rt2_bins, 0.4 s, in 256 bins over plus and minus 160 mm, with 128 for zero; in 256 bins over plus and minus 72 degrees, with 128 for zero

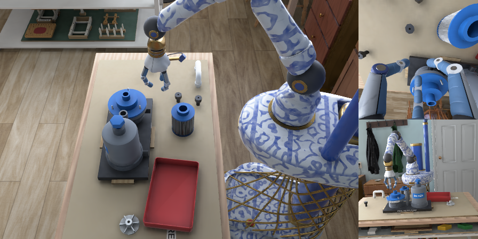R 548 -42 959, 0 0 -100, 16 99 0, 42, tips 0 -29 147, 25 15 147, -25 15 147. Base. Camera 268 817 1874, 14 -60 -78, -97 -23 0

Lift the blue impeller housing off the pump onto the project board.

0 176 167 159 128 128 119 178 128 128 128 128 128 128 128 128 128 128 128 128
